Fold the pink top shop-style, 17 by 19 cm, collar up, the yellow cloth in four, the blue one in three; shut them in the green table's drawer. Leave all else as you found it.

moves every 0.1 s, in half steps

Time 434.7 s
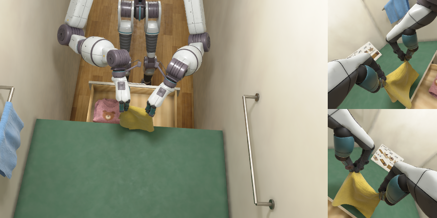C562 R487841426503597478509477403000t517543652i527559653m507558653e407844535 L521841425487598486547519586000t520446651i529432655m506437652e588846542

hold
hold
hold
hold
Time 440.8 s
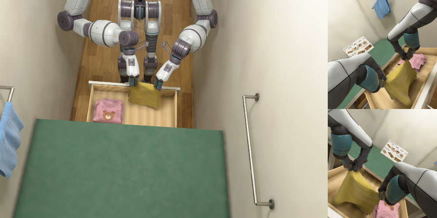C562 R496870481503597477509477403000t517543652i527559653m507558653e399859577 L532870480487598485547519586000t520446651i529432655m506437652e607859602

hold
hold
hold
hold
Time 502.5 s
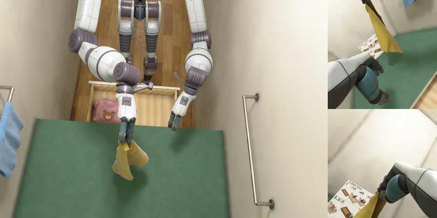C562 R493775360497572431499431428000t516545654i530558653m506566655e432808496 L551850419494598483535518592070t521487653i530397655m506397655e592849549

R504500492498516498500e514486491
R506502492498514498500e516488491
R508502492498514500500e520490493
R506500494496514500500
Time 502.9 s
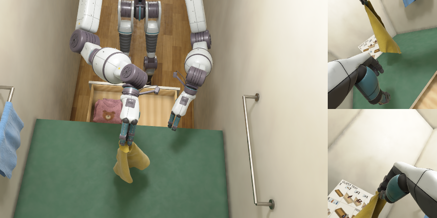C562 R494775358489571430489430430000t516545654i530558653m506566655e436805494 L551850419494598483535518592070t521487653i530397655m506397655e592849549

R502498496
hold
L498500502
hold
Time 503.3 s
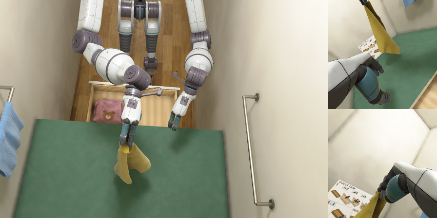C562 R494775357487570430487429431000t516545654i530558653m506566655e438805494 L551849419494598483535518592070t521487653i530397655m506397655e592849549

hold
hold
R502502500
hold
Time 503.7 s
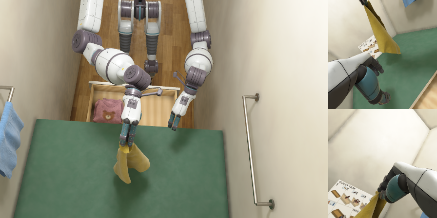C562 R494775357486570430487429431000t516545654i530558653m506566655e438805494 L551850419494598483535518592070t521487653i530397655m506397655e592849549

hold
hold
B503500500
B513499500
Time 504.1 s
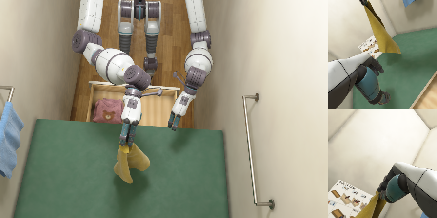C562 R494774357487570430487429431000t516545654i530558653m506566655e438805494 L551849419494598483535518592070t521487653i530397655m506397655e592849549

L502502498 B528499500
R500508488502502498500 B543499500
B553498499
R503514484502500500500 B557497499
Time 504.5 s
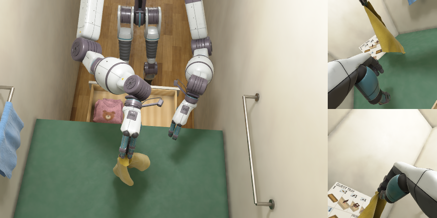C562 R494774345487570430486429431000t516545654i530558653m506565655e439805477 L552849406494598483535519592070t521487653i530397655m506397655e592849533

L498502496 B555498500
B548498500
B536499500
B521499500
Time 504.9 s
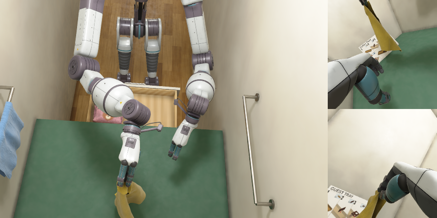C562 R494775319486571430486429431000t516545654i530558653m506566655e439805456 L552850382494598484535517592070t521487653i530397655m506397655e593849511

hold
hold
hold
hold
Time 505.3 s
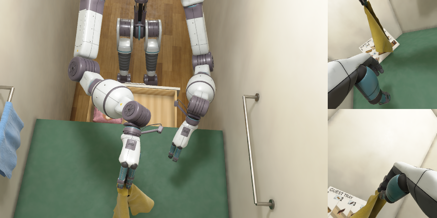C562 R494775317486570430486429431000t516545654i530558653m506566655e439805454 L552849379494598483535518592070t521487653i530397655m506397655e593849510

hold
hold
hold
hold
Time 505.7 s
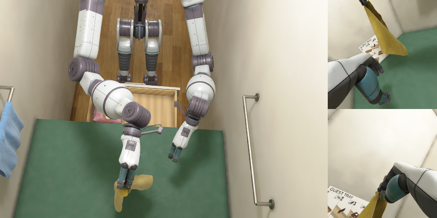C562 R494775317486570430486429431000t516545654i530558653m506566655e439805454 L552850379494598484535518592070t521487653i530397655m506397655e593849510

hold
hold
R500500498 L500500498
hold
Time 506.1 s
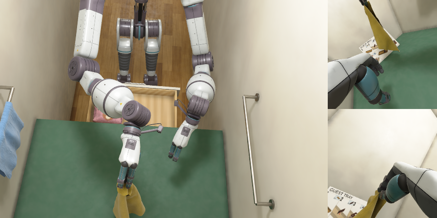C562 R494775318486570430486429431000t516545654i530558653m506566655e439805454 L552849380494598483535518592070t521487653i530397655m506397655e593849510

hold
R500500502 L500500502
hold
hold
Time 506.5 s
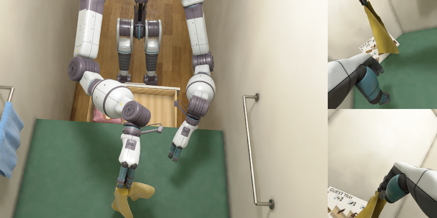C562 R494774318486570430486429431000t516545654i530558653m506566655e439805454 L552849379494598483535518592070t521487653i530397655m506397655e593849509

hold
hold
hold
hold
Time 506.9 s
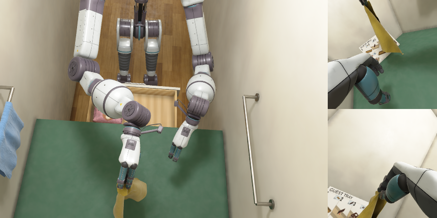C562 R494775317486570430486429431000t516545654i530558653m506566655e439805454 L552849379494598483535518592070t521487653i530397655m506397655e593849510

hold
hold
hold
hold
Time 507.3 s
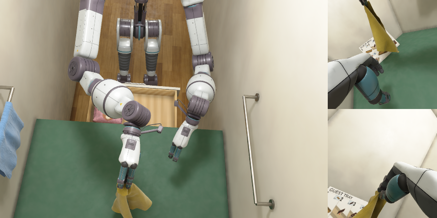C562 R494774317486570430486429431000t516545654i530558653m506566655e439805454 L552849379494598483535518592070t521487653i530397655m506397655e593849510

hold
hold
hold
hold
